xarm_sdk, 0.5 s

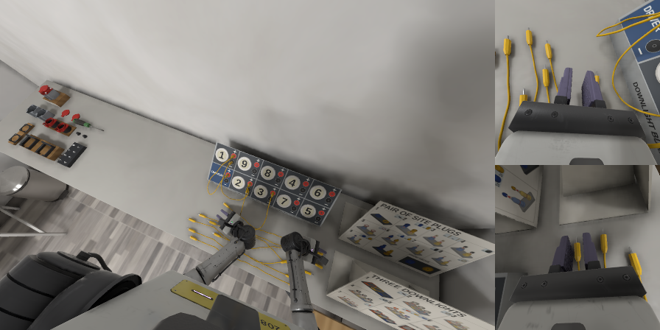R 233 -325 48, -1 -88 -47, -100 1 0, 20. L 238 159 57, 28 84 -46, 95 -31 0, 20. Base. Head 20 69. Camera 212 19 913, 34 12 -93, 34 -94 0
right.set_servo_cartesian([232.7, -324.8, 48.2, -179.9, -62.0, -90.8])
right.set_gripper_position(181)
left.set_servo_cartesian([238.4, 158.8, 56.7, 179.8, -62.4, 72.0])
left.set_gripper_position(179)
base.move(0.0, 0.0, 0.0)
head.move(20.1, 68.9)

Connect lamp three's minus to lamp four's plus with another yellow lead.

right.set_servo_cartesian([232.8, -324.4, 48.5, -179.9, -62.0, -90.8])
left.set_servo_cartesian([282.8, 157.8, 47.6, 179.7, -62.1, 72.0])
head.move(20.2, 68.8)
